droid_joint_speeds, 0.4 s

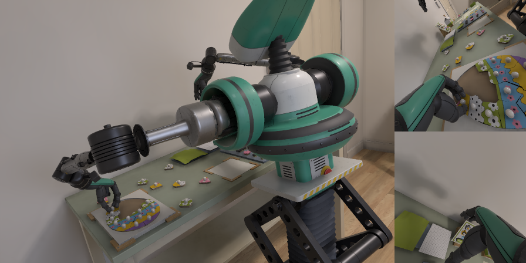R joints 105 25 -78 83 -115 86 -124, 604 -48 1122, 0 0 -100, 100 0 0, 96, tips 15 -12 123, 21 106 124, 4 106 125, -13 107 122, -28 104 102. L joints 69 95 -82 82 136 -66 -88, 379 519 882, -1 -2 -100, -51 86 -1, 15, tips 15 -32 124, 24 -61 125, 6 -62 125, -10 -41 62, -21 -40 56. Torso joints 255. Base. Camera -553 618 1354, 85 -44 -28, -50 -85 -17

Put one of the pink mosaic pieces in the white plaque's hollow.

[0.00, 0.00, 0.00, 0.00, 0.00, 0.00, 0.00, 0.00, 0.000, 0.000, 0.000, 0.000, 0.000, 0.000, 0.000, 0.000, 0.000, 0.000, 0.000, 0.000, 0.000, 0.000, 0.000, 0.02, 0.07, 0.06, 0.08, -0.04, 0.02, 0.17, 0.83, 0.000, 0.000, 0.000, 0.000, 0.000, 0.000, 0.000, 0.000, 0.000, 0.000, 0.000, 0.006, 0.000, 0.001, 0.004, 0.000, 0.000, 0.000, 0.000]
